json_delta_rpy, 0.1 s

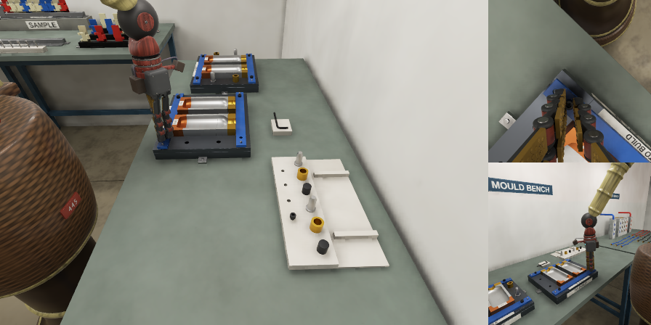R 348 234 67, 0 -9 -100, -78 62 -5, 8. Camera 629 -334 481, -7 74 -67, 100 9 -1

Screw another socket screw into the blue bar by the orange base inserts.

{"arm": {"grip": 0.18}}
